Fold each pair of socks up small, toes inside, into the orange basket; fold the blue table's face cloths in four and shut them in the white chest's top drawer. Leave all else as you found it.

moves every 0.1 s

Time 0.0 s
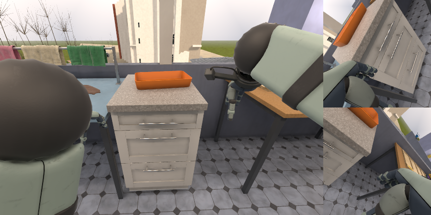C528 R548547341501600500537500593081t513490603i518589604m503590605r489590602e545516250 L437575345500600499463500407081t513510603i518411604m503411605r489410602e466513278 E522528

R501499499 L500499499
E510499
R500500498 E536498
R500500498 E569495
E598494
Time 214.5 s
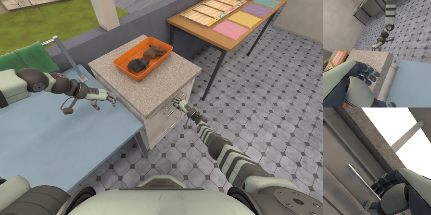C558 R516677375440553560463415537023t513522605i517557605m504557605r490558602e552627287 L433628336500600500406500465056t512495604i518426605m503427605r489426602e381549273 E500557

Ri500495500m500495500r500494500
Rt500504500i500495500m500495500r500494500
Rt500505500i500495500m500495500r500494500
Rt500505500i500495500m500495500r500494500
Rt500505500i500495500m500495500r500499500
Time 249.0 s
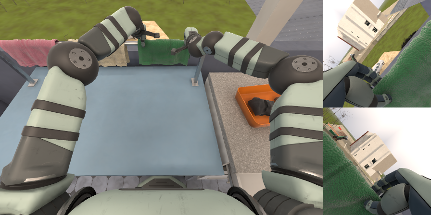C558 R526594408501582557501443582015t512524604i517552606m503553607r489552602e571554306 L474595409500598522499522402019t512479605i518448605m503448606r489449603e450547307 E500557

hold
R501502499t501511497 L499502497
R501504502r500499500 L500504500t501492498
R501503501 L500503499r500501500
R501503500
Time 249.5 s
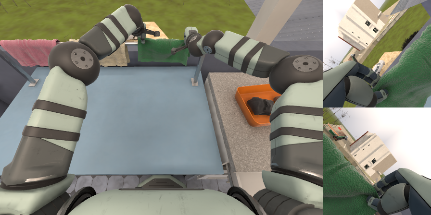C558 R526593408501582557501443582003t513531602i517546604m503548604r489551602e571554307 L474594410500597522499522403007t513471603i518451604m504451605r489452602e451547309 E500557

R501502500r500499500 L499502498
L499501498r500501500
R501501499
Rr500499500 L500500498
Lr500501500
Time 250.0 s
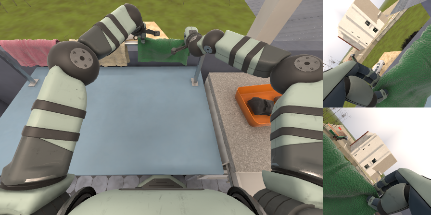C558 R526593407501583557501443582003t513531602i517546604m503548605r489549602e572553307 L474593409500598522499522402006t513470603i518452604m504451605r489453602e451546308 E500557

R501500499 L499500497t501492497
Rr500499500 L499499497r500501500
R500499498 Lr500502499
L499499498
R500499498r500499500
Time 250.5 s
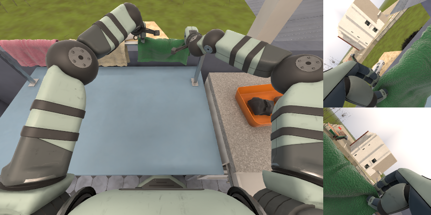C558 R526593407501583556501444583003t513531602i517547605m503548605r489548602e572553306 L474593409500598522499522402005t513470603i518452604m504452605r489455601e451546308 E500557

R500498498t501507498i500494498 L499498497
Lm500503499
R500498498r500499500 L499498497
R500498497i500493498m500497499 Lt501493498
L499498498
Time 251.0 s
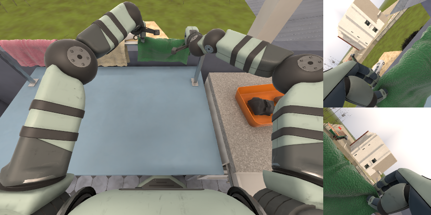C558 R526592406501583556501444583003t513531603i517546605m503548605r489547602e572553306 L474592409500598522499522402005t513469603i518452604m504452604r489455601e450545307 E500557

R499497498r500499500 L499498497i500506499
R499497498t501508498m500497499 L500497497m500503499
R499496497 L499496497t501492498i500507498
R499496496i500493498m500496499r500499500e501504500 L499496497m500503499
R500496496 L499496497t501491497m500503499
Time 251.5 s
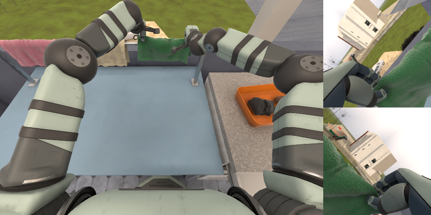C558 R526591405501583556501444583003t513531603i518546605m503547605r489546602e573552305 L474591409500598522499522402004t513470603i518453605m503453604r489455601e451544307 E500557

R500497497t501509497i499492497 L499496497i499507498
R500497497i499492497m501496498r500499500 L499497496
Lm500503499
R499498498 L499499497t501490497
Rr500499500
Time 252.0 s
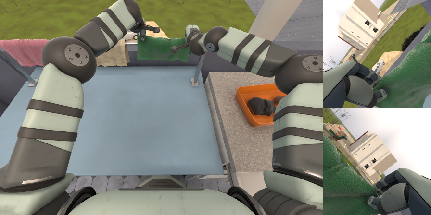C558 R526590405501583556501444583003t514531603i518546605m504547605r489545602e573552305 L474590408500598522499522402004t513470603i518453605m503453605r489455601e450544307 E500557

Lm500504499
Li499507497
Rr500499500
L499499497t501489497i499508498
L499499496
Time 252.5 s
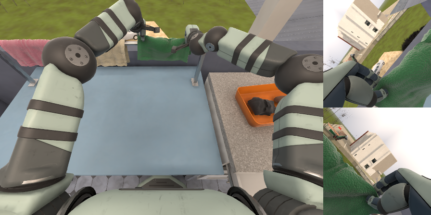C558 R526590405501583556501444583003t514531603i518546605m504547605r489544602e573552305 L474590408500598522499522402004t513470604i517453606m503454605r489455601e451544307 E500557

Rr500499500 Li500508497
Lt501488496i500509497m501504499
hold
Rr500499500 Lm501505498
hold
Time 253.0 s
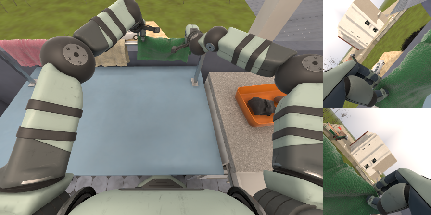C558 R526590405501583556501444583003t514531603i518546605m504547605r489543602e573552305 L474590408500598522499522402003t513470604i518454606m504455605r489455601e450543307 E500557

hold
Rr500499499
hold
hold
R500492498498500500500 L499493496
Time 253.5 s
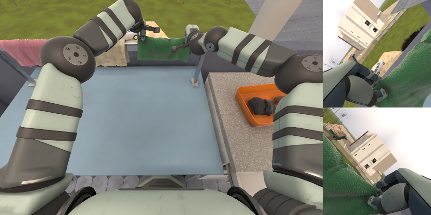C558 R526590405501583556501444583003t514531603i518546605m504547605r489541601e573552305 L474590408500598522499522402003t513470604i518454606m504455605r489455601e450543307 E500557

R501485496497500500500t502519492i499487494m500493497r501499500 L498486494t502478491i499514494m500507497r500501500
R500480494496500500500t503529484i498480490m500490495r501497499 L498481491t504467482i498521489m500511494r501503499
R501480493495500500500t504532481i498478488m500489494 L498481489t504464479i497522488m501511494
R500479492495500500500t504532481m501489494 L498481487i497522488m502512494r501503499
R500480490494500500500r500498499 L497482486501500500500i497523488
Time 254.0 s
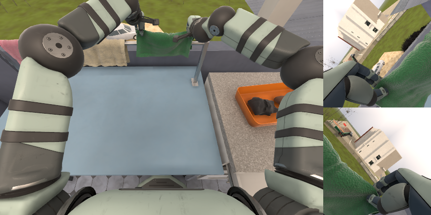C558 R527580402501587549501451587000t514533603i518545605m505545605r490539600e572547304 L473580404500598522499522402001t514469604i518454606m503456605r490459600e448537304 E500557

R500479487494500500500i498478488m501489494 L498481483502500500500t504465479r500501500e486486493
R500479483494500500500t504532481 L498480480503500500500t505464479i497524488
R500481479494500500500 L498481477503500500500m503512494
R501483476493500500500i498477488m497489495 L498485474503500500500t505463478i497525487r500501500
R501490473494500500500 L499492472m502513493
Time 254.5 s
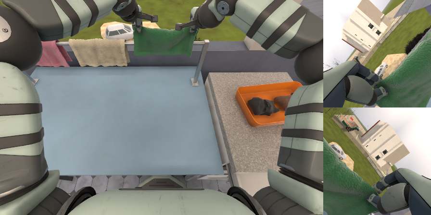C558 R527571392500592538501462592000t515533603i518545605m507545605r490538600e572539301 L473571393500596527499527404001t514469604i519454606m505456606r490460600e438526298 E500557

R500498472495500500500 L498499471502500500500
R500506471495500500500e510501496 L499505469
R500510469496500500500i498477488 L499509468501500499500i497525487r500501500
R500512471496500500500m498489494 L499512470
R500513475496500500500 L499514474501500500500
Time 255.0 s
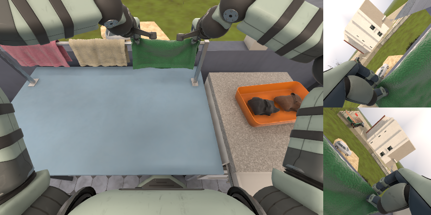C558 R527575377500595531501469595000t514532603i518545606m506545605r490538600e578538298 L472576378501596529499529404001t514469604i518455606m504457606r490461600e427521291 E500557

R500517481t504533480i498477488e505498497 L499517480r500501500
R499522486m498488494 L500521485
R499525489 L500526489
R500530490i498477488 L500530490r500501499
R500531491 L500531491e496514511
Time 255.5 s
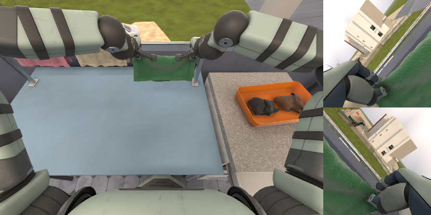C558 R527589371500595530501470595000t515532603i518544606m507544605r490538600e581540297 L472589371500595530499530405001t514469604i518455606m504457606r490462600e424523292 E500557

R500532492t503534480 L499532492r500501500e497516512
R500531494 L499532495
R500530496i498476488 L500530496
R500528497 L500528497
R500526498i498476487 L500526498r500501500
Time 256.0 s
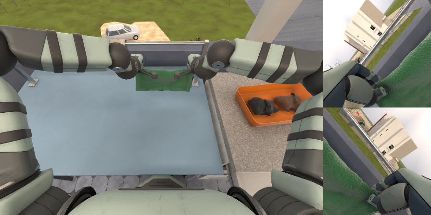C558 R527605369500595530501470595000t515531604i517544606m507544605r490538600e583547300 L472606369500595530499530405001t514469604i518455606m504457606r490462600e424530298 E500557

R499525499t504535479i498476487 L500526499
R499524499 L500524499
R499523499e500517505 L499523500r500502499
R500522499 L500522500
R500520500 L500521500
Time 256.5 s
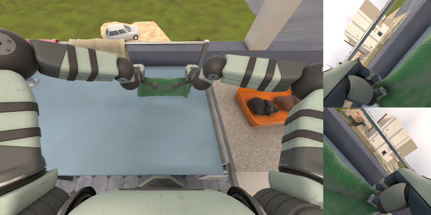C558 R527618369500596530501470596000t515531604i518544606m507544605r490538600e583554302 L472619370500595530499530405001t514469604i518455606m504457606r490464600e426537302 E500557

R500519501 L500519500
R500517501 L500517501
R500515500 L500514501
R499508499 L499508500
R499502499 L499502499
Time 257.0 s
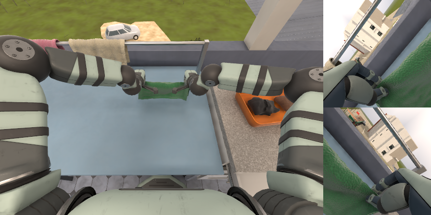C558 R527626370500595530501470595000t515531604i518544606m507544605r490538600e583559303 L472626371500595530499530405001t514469604i518455606m504457606r490464600e428542305 E500557

hold
hold
hold
hold
L501499500
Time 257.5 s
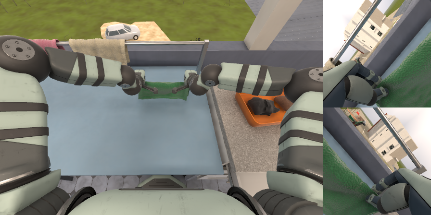C558 R527626370500595530501470595000t515531604i518544606m507544605r490538600e583559303 L472626371500595530499530405001t514469604i518455606m504457606r490464600e428542305 E500557

hold
hold
hold
hold
hold
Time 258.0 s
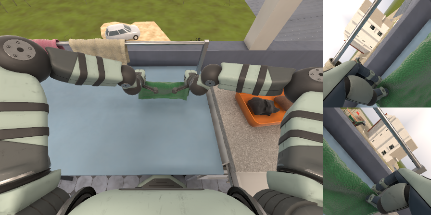C558 R527626370500595530501470595000t515531604i518544606m507544605r490538600e583559303 L473626371500595530499530405001t514469604i518455606m504457606r490464600e428542305 E500557

hold
hold
hold
hold
hold
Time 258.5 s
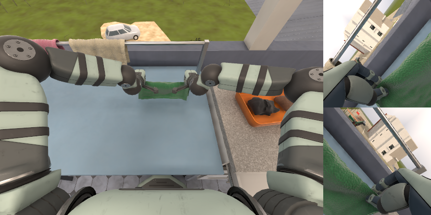C558 R527626370500595530501470595000t515531604i518544606m507544605r490538600e583559303 L473626371500595530499530405001t514469604i518455606m504457606r490464600e428542305 E500557

hold
hold
R500504498 L500504498
R500509496501500500500 L500509497501500500500
R499512495 L500512496e500512505
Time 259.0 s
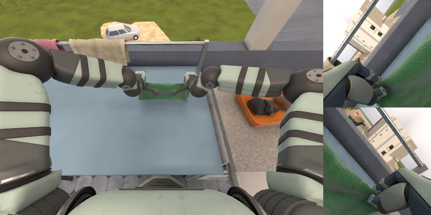C558 R527628370500595530501470595000t515531604i518544606m507544605r490538600e583560303 L473629370500595530499530405001t514469604i518455606m504457606r490464600e428543306 E500557

R499512495502500500500 L500512495502500500500
R498512494 L500513494
R499513493502500499500 L500513493502500500500
R499513491503500500500e501511502 L500514491503500500500
R500514489503500500500e503512500 L500514489503500500500
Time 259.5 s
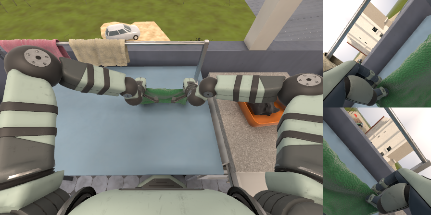C558 R527636366500594534501466594000t515531604i518544606m507544605r490538600e583564304 L473636367500594534499534406001t514469604i518454606m504457606r490464600e429548308 E500557

R501514487503500500500e503510500 L500514487503500499500
R500514486503500500500e501508500 L500514486503500499500
R499514485503500500500e500508501 L499515485503500500500
R499513484503500500500e500508499 L499514484503500500500
R499514483503500500500 L500513483503500500500
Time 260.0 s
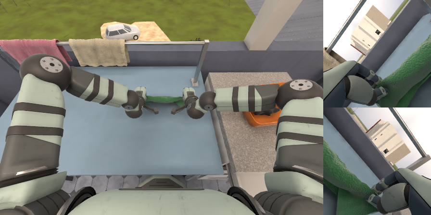C558 R527643359500592539501461592000t515531604i518544606m507544605r490538600e584569303 L473644360501592539499539408001t514469604i518454606m504457606r490464600e430555310 E500557

R500513483503500500500 L500513483503500500500
R499512482503500500500 L500513482503500500500
R499512482504500500500 L499513481503500500500
R499513481504500500500 L500512481504500500500
R499511481503500500500 L499512481504500500500
